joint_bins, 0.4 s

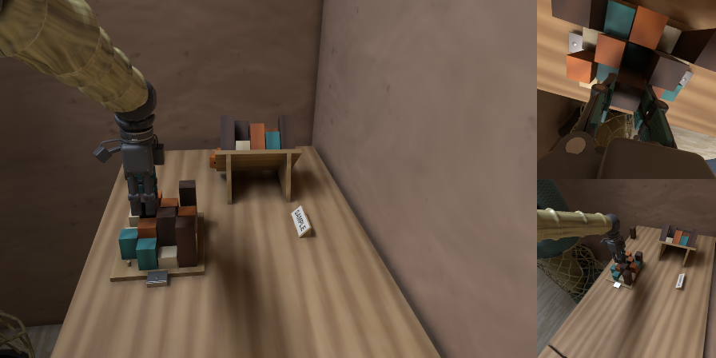R joints 136 55 31 130 -81 -59 84, 553 -287 120, 0 3 -100, -42 -91 -3, 37. Torso joints 655. Base. Camera 335 -1075 591, 50 73 -47, 83 -55 3

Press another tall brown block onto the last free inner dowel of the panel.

125 128 129 128 125 129 129 0 128 128 128 128
